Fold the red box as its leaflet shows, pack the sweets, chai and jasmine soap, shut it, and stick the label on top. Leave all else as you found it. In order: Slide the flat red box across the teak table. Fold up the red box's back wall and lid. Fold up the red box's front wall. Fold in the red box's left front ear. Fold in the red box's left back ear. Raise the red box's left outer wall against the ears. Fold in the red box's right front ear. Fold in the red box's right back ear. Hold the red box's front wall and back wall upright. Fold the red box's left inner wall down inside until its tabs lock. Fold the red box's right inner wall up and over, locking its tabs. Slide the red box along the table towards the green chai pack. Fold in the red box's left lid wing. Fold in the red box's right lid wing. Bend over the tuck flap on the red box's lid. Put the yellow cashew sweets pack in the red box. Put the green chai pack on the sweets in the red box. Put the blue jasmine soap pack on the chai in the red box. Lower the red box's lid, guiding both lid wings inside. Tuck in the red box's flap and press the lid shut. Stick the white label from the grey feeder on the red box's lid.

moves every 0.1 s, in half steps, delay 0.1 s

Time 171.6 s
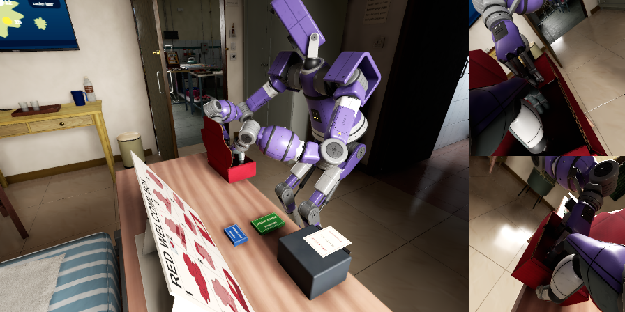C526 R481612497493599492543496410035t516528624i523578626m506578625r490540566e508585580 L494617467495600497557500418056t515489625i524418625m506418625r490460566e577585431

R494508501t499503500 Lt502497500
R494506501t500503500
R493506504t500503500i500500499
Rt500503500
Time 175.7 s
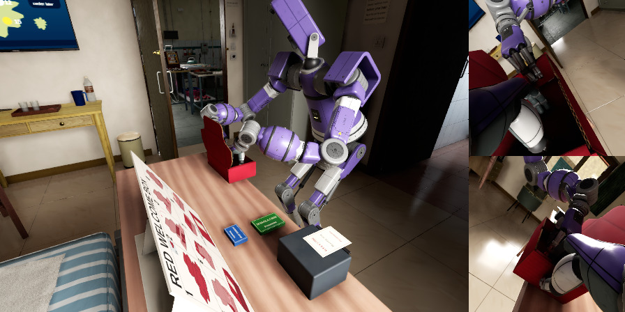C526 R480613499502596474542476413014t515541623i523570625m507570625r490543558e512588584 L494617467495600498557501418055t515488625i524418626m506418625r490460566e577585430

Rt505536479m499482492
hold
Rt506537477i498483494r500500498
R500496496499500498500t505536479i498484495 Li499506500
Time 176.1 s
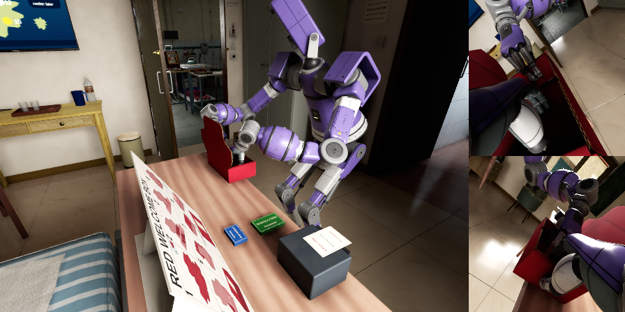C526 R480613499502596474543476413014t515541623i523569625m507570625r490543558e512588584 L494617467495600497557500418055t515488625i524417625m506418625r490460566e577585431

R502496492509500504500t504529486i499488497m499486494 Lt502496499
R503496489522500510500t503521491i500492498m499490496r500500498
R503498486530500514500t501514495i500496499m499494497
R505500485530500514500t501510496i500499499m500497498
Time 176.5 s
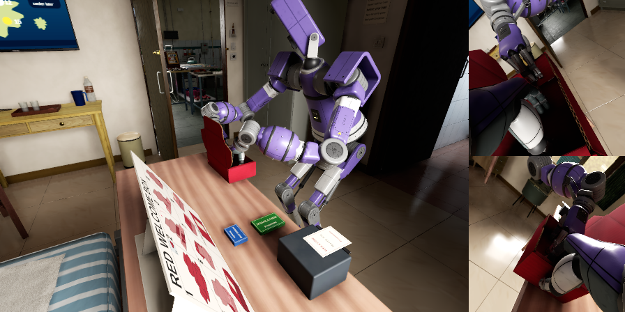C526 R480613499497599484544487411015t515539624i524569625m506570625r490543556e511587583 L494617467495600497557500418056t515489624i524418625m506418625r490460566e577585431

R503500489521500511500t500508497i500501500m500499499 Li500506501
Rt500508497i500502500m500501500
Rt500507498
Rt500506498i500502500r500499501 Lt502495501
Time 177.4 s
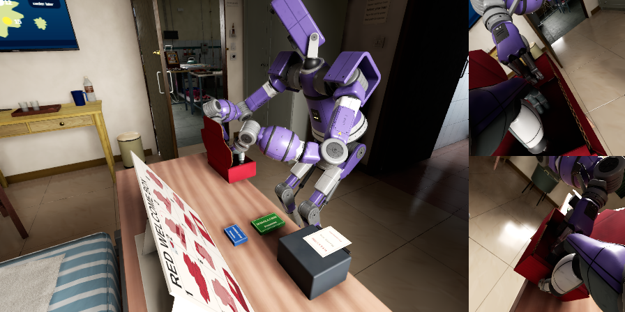C526 R480613498491599496544501410015t515539624i523569624m506569624r490542558e507584580 L494617467495600497557501418055t515489625i524418626m506418625r490460566e577585430

R499500498482500490500
R498500497483500492500t506541475r500501499
R500500496490500495500
R499500494495500496500
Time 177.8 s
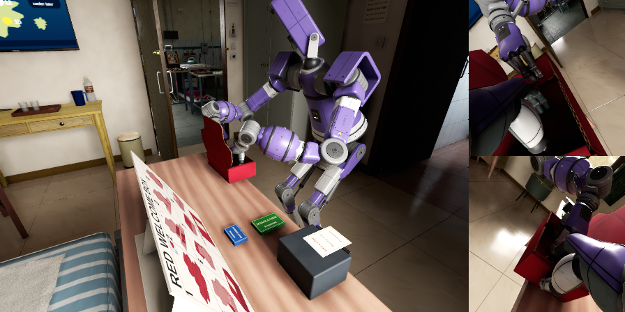C526 R480613499496599486544489411011t515540624i523566624m506567624r490543557e509586582 L494617467495600497557501418056t515489625i524418626m506418625r490460566e577585431

hold
R500500493 Li499506500
Lt502495499
hold
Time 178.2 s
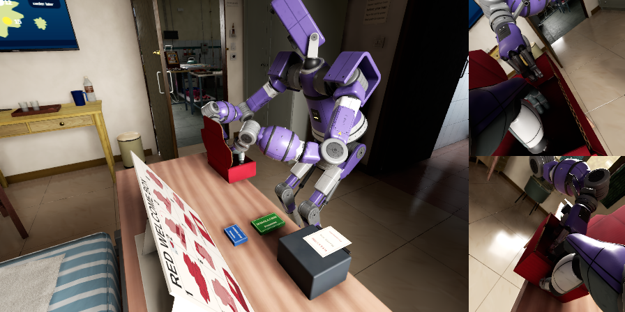C526 R480613499496599484544488411011t515540624i523566624m506566624r490544557e510586582 L494617467495600497557501418056t515489625i524418626m506418625r490460566e577585431

hold
R500500496493500497500 Li500505500
R500500496490500495500
R500500496487502491500 Lt501497500
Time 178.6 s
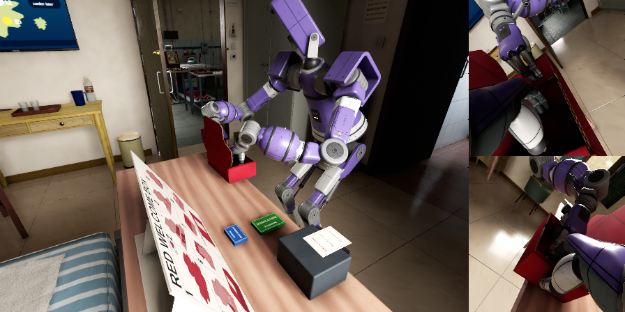C526 R480613499496599483544487411010t515540624i523566624m506566624r490544557e510586583 L494617468495600498557501418054t515488624i523418625m506418625r490460566e577585431

R498500497487502491500 Lt501497501
hold
R500500496494500494500 Lt501498501
Li500505501
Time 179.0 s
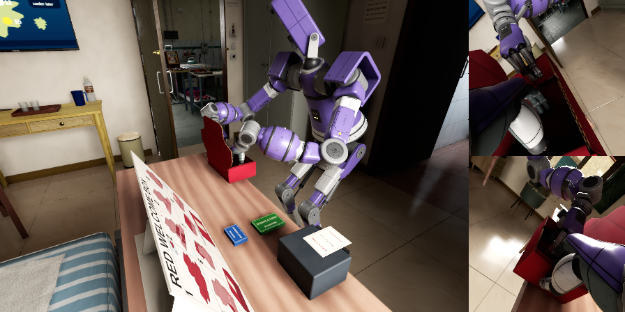C526 R480613499499597477544480412010t515541624i523565624m506566624r490544558e511587584 L494617467495600497557501418054t515487624i523418625m506418625r490460566e577585431

hold
R499500494498502497500 Lt500499500
hold
hold
R498500497501502497500 Lt500499500i500504500
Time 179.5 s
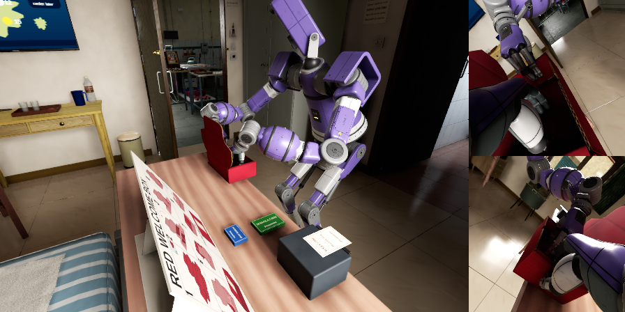C526 R480613499499597477544479413010t515541624i523565624m506566624r490545558e511587584 L494617468495600497557501418054t515487624i524419626m506418625r490460566e577585431

R496500498503502498500t505540475
R494502499504502500500 Lt500500501
R496502500504502500500
R494502501t505539476i499485495 Lt500501500i500504500
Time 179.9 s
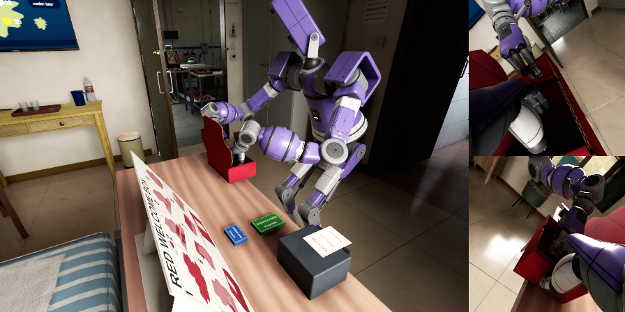C526 R479613499498598480544483412009t515542623i523566624m506566624r490544558e511587583 L494617467495600497557501418054t515487625i524418625m506418625r490460566e577585431

hold
Lt500502500
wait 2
R496504498507502500500t503531482i498488495m500489495 Lt500502500
R499504494515502505500t501524488i498492497m500493497 Lt500503500
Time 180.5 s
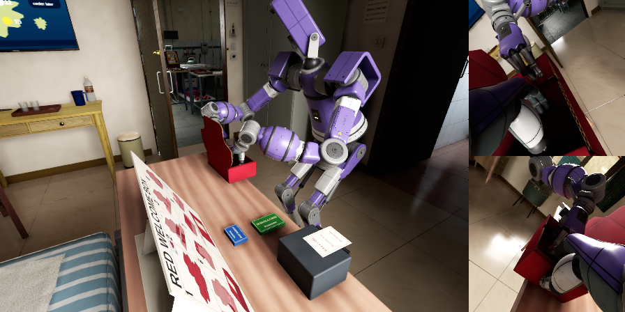C526 R479613499497598480545483412009t515542623i524566625m506567624r489544558e511586583 L494617467495600497557500418054t515487624i523418625m506418625r490460566e577585431

R499506491520502506500t500516493i499496498m500497498r500500498
R501508490520502506500t499510496i500499499m500500499r500500499
R502508492514502503500t498507497i500499500m500501500 Li501503501
Rt498506498i500501501m500502501r500499500
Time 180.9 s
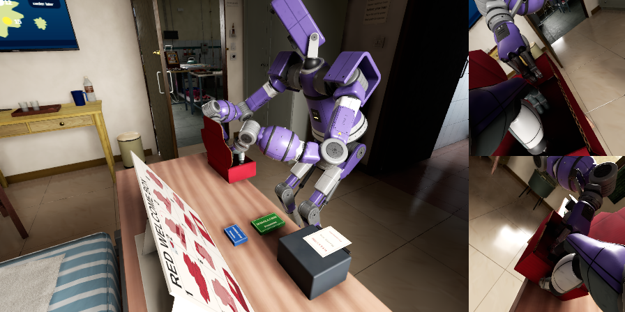C526 R479613499492599492544496410012t515541624i523567624m506568624r490544555e508585581 L494617468495600497557501418055t515488624i523419625m506418625r490460566e577585431

Rt498505498m500502501 Lt499503501
Rt499505498i500503500m500501500r500499501 Li501502501
Rt501509497i500501500m500498499r500499502
R498506497498500497500t503523490i499493498m500491497r500499503
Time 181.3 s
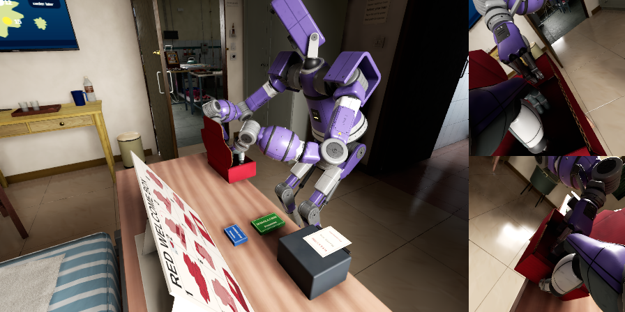C526 R480613499491599494544498410015t515539624i523569624m506570624r490543555e508584581 L494617468495600497557501418054t515488625i524419626m506418625r490460566e577585431

R496506498495500496500t505536480i498484496m499485494
R496504498492500495500t506540475i498484495m499484493r500500501 Lt499504500i500501500
R496504498491500494500t506541475i499484495m499484493
Rr500500499
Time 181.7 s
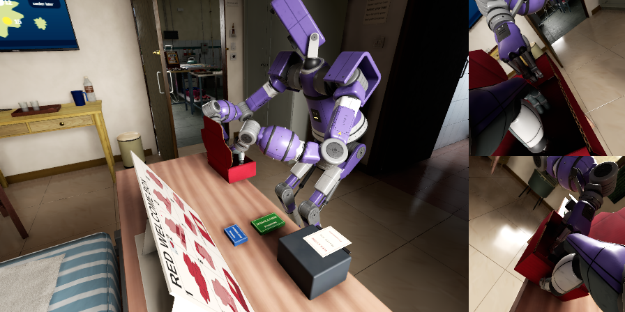C526 R479613499493599490544494411010t515541623i522566624m506566623r490543557e508585582 L494617468495600497557501418054t515488625i524419626m506418625r490460566e577585431

Li501501500
Lt499505499
Rt506541474i498486495
Li501501501
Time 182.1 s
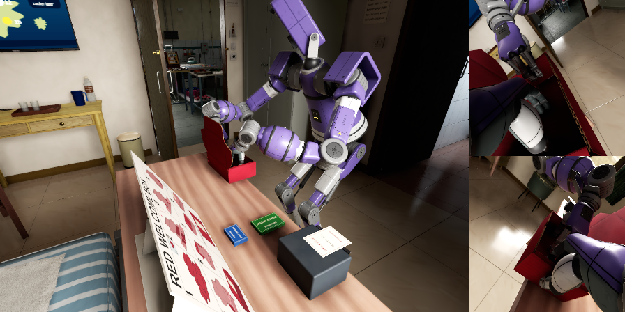C526 R479613499493599488545492411008t515541624i523564624m506565623r489544557e509585582 L494617468495600497557500418055t515488624i524419625m506418625r490460566e577585431

hold
Li501500501
Lt499504501
Rt505538477i498488496m500487494
R499504494504502500500t504531483i499492497m500491496r500500498
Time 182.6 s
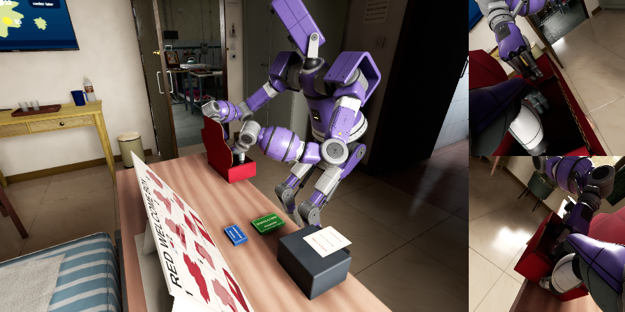C526 R479613499493599488545493411008t515542624i523564624m506565623r489544557e509585582 L494617467495600498557501418056t515489624i524418625m506418625r490460566e577585431

R499502494511502503500t502524489i500496499m500495498 Li501500501
R500500493515502505500t501516494i500501500m500499500
R500498493515502505500t500512495i500502500m501500500
Rt500510496i500502500m500501500r500499500 Li501499501
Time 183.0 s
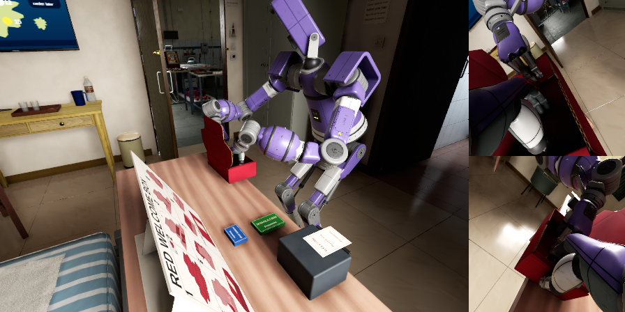C526 R479613499490599495544500410009t515542624i523566624m506566624r489544555e507584580 L494617468495600497557501418055t515489624i524419625m506418625r490460566e577585431

Rt500507497
Rt499506498i500501500 Lt499503500
Rt499505498i500502500m500501500r500500501 Li501498500
Rt500509497i500500501m500499500r500499502
Rt503522491i499492499m500493498r500499503
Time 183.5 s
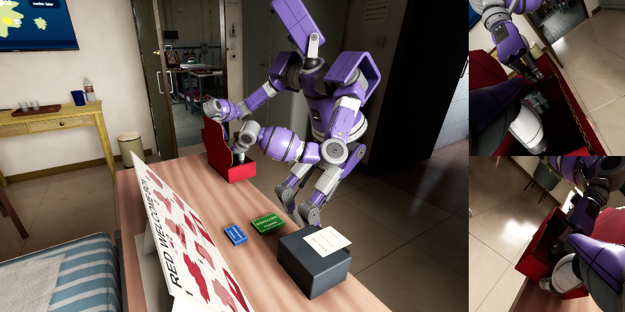C526 R479613499489599499544504410013t515541624i523569624m506568624r489543556e507583579 L494617467495600497557501418055t515489624i524418625m506418625r490460566e577585431

Rt505536480i498484495m499485494
R500500496496500498500t506540475i498483494m499483493r501500500
R498500497493500497500t506540474i498483494m499482492r500501499
R498500497492500495500t506540474m500484493 Li500498501
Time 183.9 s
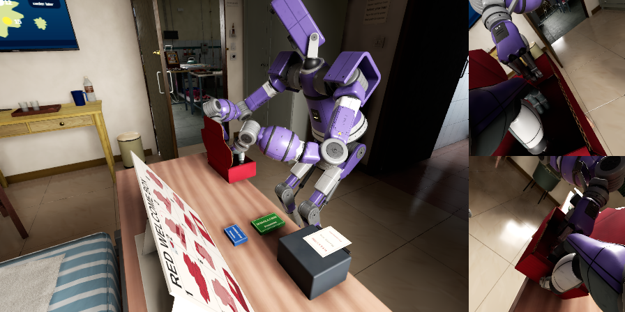C526 R479613499490599497544502410005t515543623i522563624m506563623r490543557e507583580 L494617467495600497557501418055t515489624i524418625m506418625r490460566e577585431

R498500497491500494500t506541474i499489496m500488494
hold
Rt506541473
hold
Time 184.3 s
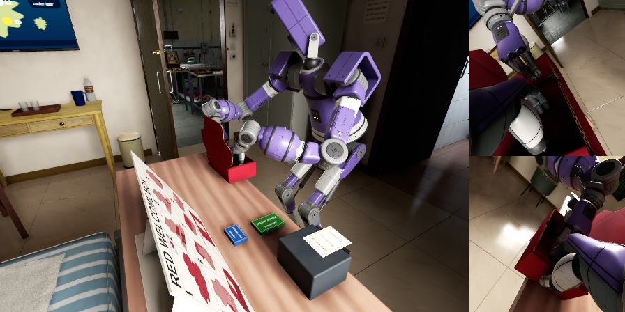C526 R479612499491599493545498411003t516544624i522562623m507562623r489544557e508584581 L494617467495600497557501418055t515489624i523418625m506418625r490460566e577585430

hold
R500508496499502498500t504534480i500492498m499491496
R500514496502502499500t503530484i500495498m499493497 Li501497500
R501520494506502501500t502527486i500497499m499495498
R500526493507500500500t502524488i500498499m500496498
R500530493507500500500t502522489i499497499r500499499
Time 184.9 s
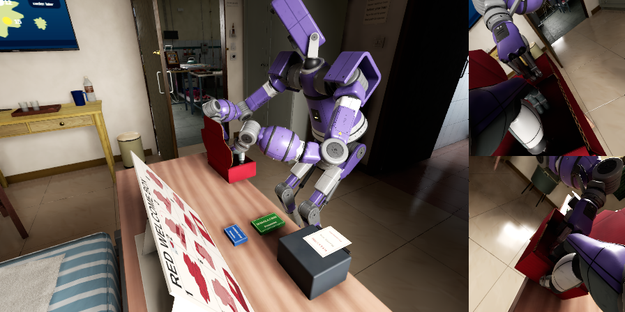C526 R479613499490599495544500410004t516543624i523562624m506563623r489544557e507584581 L494617467495600497557500418055t515488624i523418625m506418625r490460566e577585431

R501532494506502499500t502521490m500496498
R500536496508502497500t502520491i500498499m500497499 Li502497501
R500538496508502497500
Rt501520492i500499500 Lt500504500
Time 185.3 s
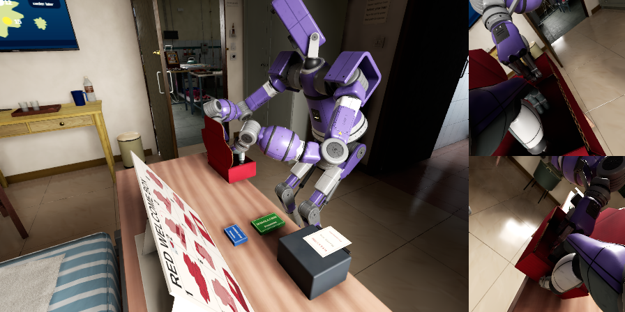C526 R479613499487599498545504411005t516543623i523562623m506562623r489544556e507584580 L494617467495600497557500418055t514488624i523418625m506418625r490460566e577585431

R501538497t501519492m499498499
hold
Lt501504500
hold
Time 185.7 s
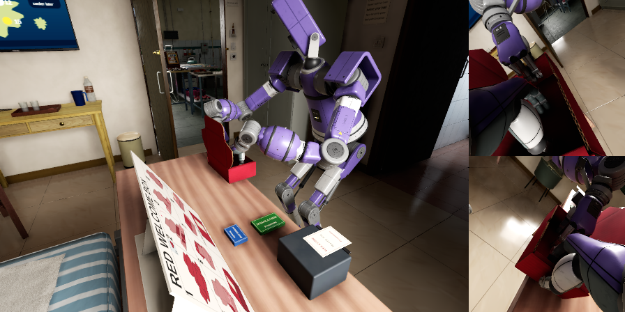C526 R479613499487599499544505410005t516542623i523562623m506563623r489544555e507584579 L494617467495600497557501418055t514488624i523418625m506418625r490460566e577585431

Li502498501
Rt501518493i500499500m500499500
R501540497t501516494i500501500 Lt501504501
R501542497
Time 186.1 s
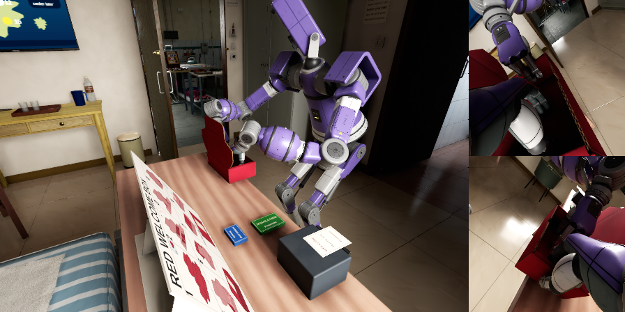C526 R479613499487599499544505410005t516542624i523562624m506563623r489544555e507584579 L494617467494600497557501418055t515488624i523418625m506418625r490460566e577585431

Rt501515494m501500500
R501542497 Li502498501
Rt501514495
Rm499500500 Lt501505500
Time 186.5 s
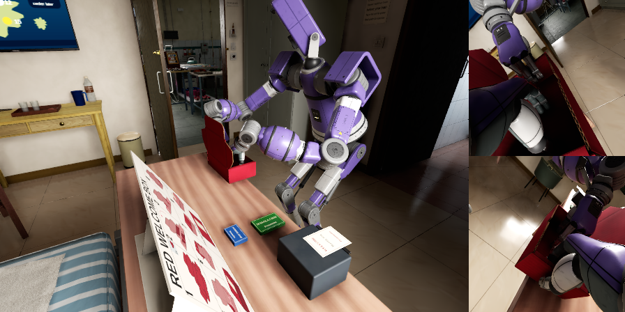C526 R479614498486599499544505410006t516542624i523563623m507563623r489544555e507584579 L494617467494600497557501418055t515488625i524418626m506418625r490460566e577585431

R501538497t501517494i500499500m499499500 L504528495
R499530498t502526488i499495499m499495498 L502516499
R500520500t502527488i499494499m500494498 L497504502495502496500
R501510497 L488500496489504509500t500501500i501499500m500501500
R501500497t503526487 L480498484483508522500t500487499i500504499m500505499r500500499
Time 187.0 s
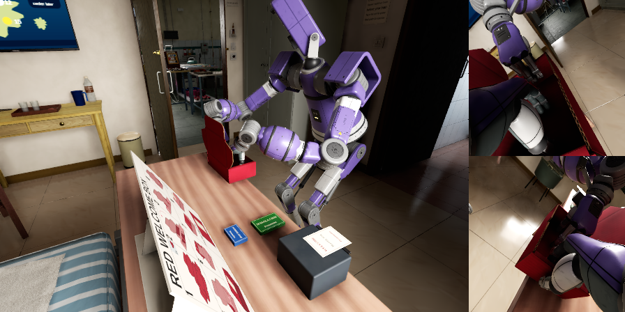C526 R479613499487599499544505411004t516542624i522562624m506562623r489544555e507584579 L494616467495600497557500418059t516492625i524418626m506418625r490460566e577585431

R501500497i500495498 L477498474480508529500t501476497i498510498m500510498r500500497
R497502499t502523489i500492497m500492497 L475496475482508528500t501471494i498514498m500512497
R489502512m500491496 L475498497488506519500t499509500i500495500m500494501r500500502
R478502525t501521490i499490497 L471500518495504508500
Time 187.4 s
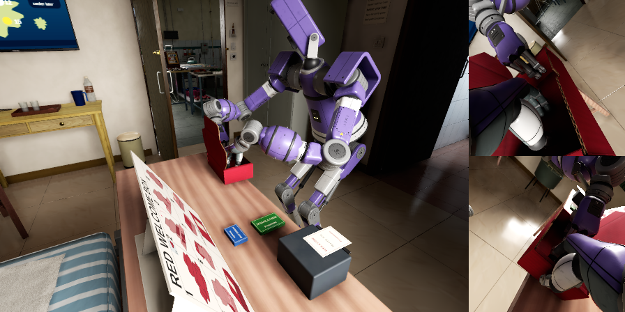C526 R479613498488599500544506411004t517546623i523565624m506564624r489543556e506583579 L489616463477596486553500415027t516470622i523427624m506428623r490460563e579585429

R469502534500504500500 L467502530t499519503
R467504535 L466500533500502500500i500495500
R469502534 L469502534500502500500
R471502532501502497500 L470502531500502500500
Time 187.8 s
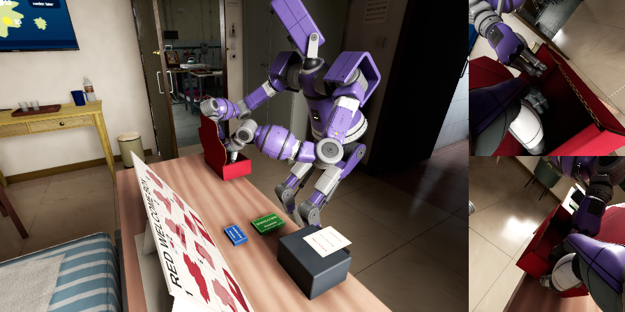C526 R474613504488599500543506410004t517545623i523564624m507564624r489544556e506582582 L482615468474595485551500414055t515489625i524418625m506418625r490460566e573585433

R471502532501504497500 L469502529500502500500
R471502532 L469502529498502501500
R469504534500504500500 L468502532498504501500i500500501
R471502532 L470502531
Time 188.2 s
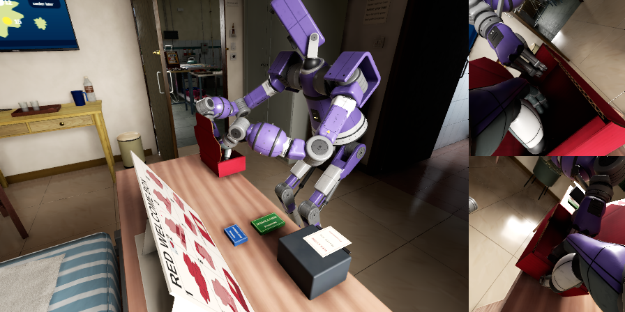C526 R468613510488599500542505409004t516545623i523564624m507564624r489544556e505580585 L476615474473595485549500413057t515489625i524416625m506418625r490460566e567584438

R482502521 L481502519
L493502507i501500500
hold
hold
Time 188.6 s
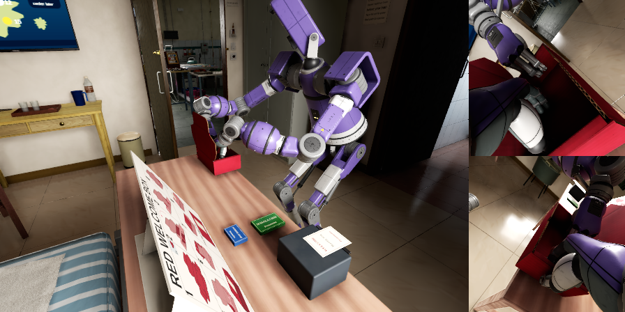C526 R464613514488599501541506409004t516545623i523564624m507564624r489544556e505579587 L472615478473595485548500412057t515489625i524417626m506418625r490460566e563583441

Li500501500 B500501500
B502504500
B503508499
R499502498501502497500 Li500501500 B505513499
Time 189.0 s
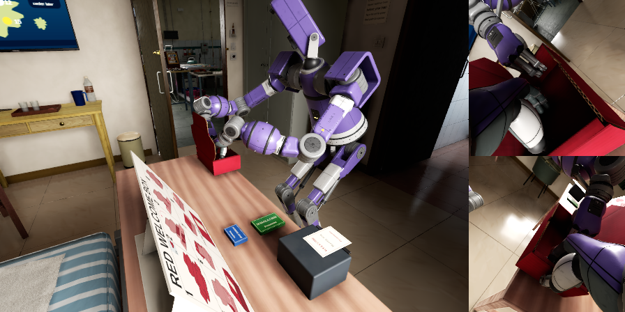C526 R465613514488599501541506409004t517545623i523564624m507564624r489544556e505579586 L472615478473595485548500412056t515489625i524417626m506418625r490460566e563583440

L499502498 B507517499
B509521498
B510525498
B511529498
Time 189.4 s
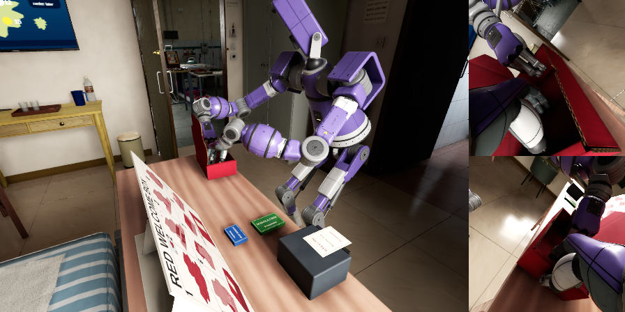C526 R465613507489599501540505408004t517545623i523565624m507564623r489543556e506579580 L472616470473595485548500412056t515489625i524418626m506418625r490460566e563584434

B513532498
B514534497
R500502500500500500500 B515536497
B515538497
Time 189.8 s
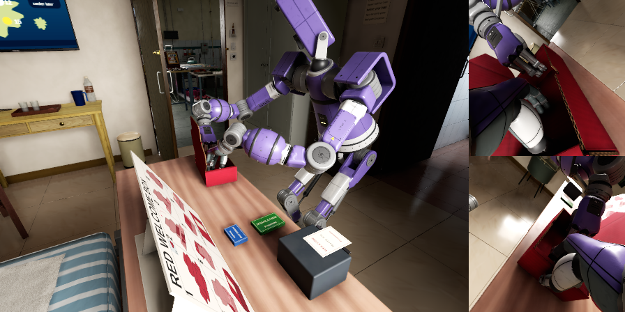C526 R466613493489599501539505408004t517545623i523565624m507564623r489543556e507579567 L473616457473595485547500412056t515489625i524418626m506418625r490460566e563583420

B515539497
B516539496
B516540496
B516539497
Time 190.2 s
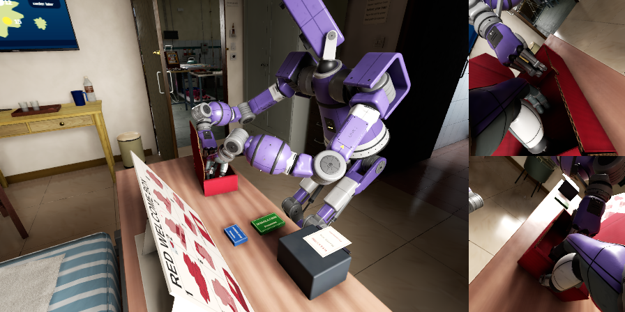C526 R467613477489599501538505408004t517545623i523565624m507564623r489543556e509579551 L474616440472595486546500411056t515489625i524418626m506418625r490460566e564583403

B516539497
B515537497
Rt499520490 B514535497
B513532497
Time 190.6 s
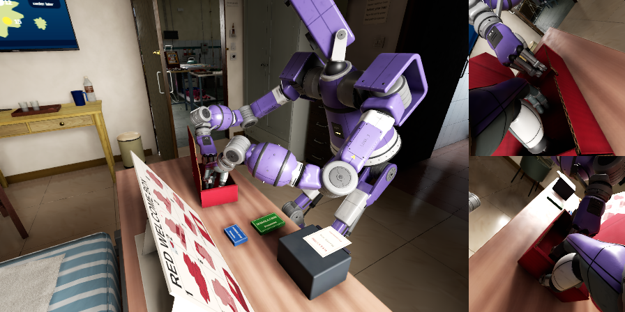C526 R468613461489599501538506407004t518545623i523565624m507564623r489543556e511579534 L474616424472595486545500411056t515489625i524418626m506418625r490460566e564583386

B512531497
B511527498
B509523498
B508519498
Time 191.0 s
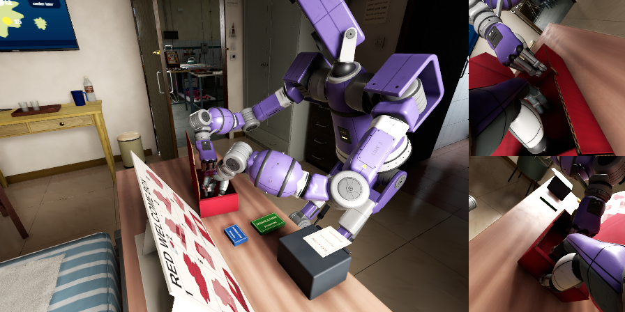C526 R469613449489599501537506407004t517545623i523565624m507564623r489543556e512579521 L475616412472595486545500411056t515489625i524418626m506418625r490460566e564584373

B506515499
B505511500
B503507500
hold
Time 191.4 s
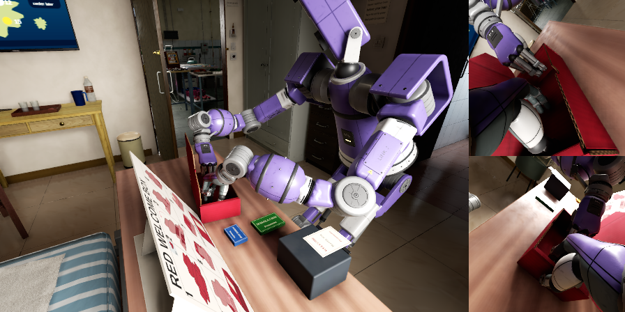C526 R469613443489599501537506407004t517545623i523565624m507564623r489543556e513579514 L475616406472595486545500410056t515489625i524418626m506418625r490460566e564584366

hold
hold
hold
R500500500 L517498504504504491500
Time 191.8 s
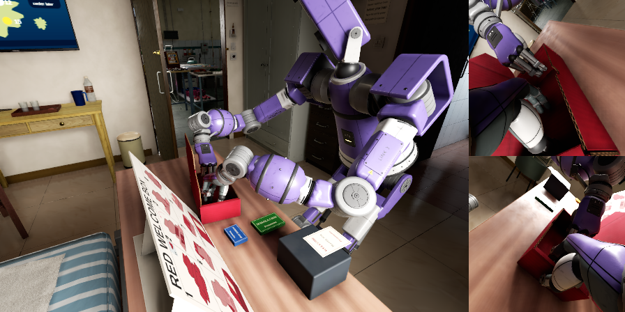C526 R469613443489599501537505407004t517545623i523565624m507564623r489543556e513579513 L475616406472595486545500410056t515489625i524418626m506418625r490460566e564584365

L531498509509510480500
L540496511511512476500
L540498511511512476500
L540498511510510475500
